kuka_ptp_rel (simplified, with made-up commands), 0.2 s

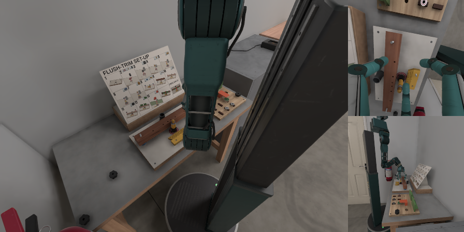R joints 78 -12 129 18 -80 156, 174 -266 144, 1 -1 -100, -64 77 -2, 78, tips 0 -53 153, 38 22 151, -40 23 152. Torso joints 828. Base. Camera 17 343 709, 27 -63 -72, -94 -35 -5

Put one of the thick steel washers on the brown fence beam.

PTP_REL {A1 6.35, A2 3.44, A3 -4.53, A4 0.78, A5 0.35, A6 -1.15}
GRIP(59.3)
SET_thumb({thumb_x 0.0, thumb_y 6.1, thumb_z -2.0})
SET_index({index_x -6.7, index_y -3.9, index_z -8.4})
SET_middle({middle_x 7.3, middle_y -3.6, middle_z -9.5})
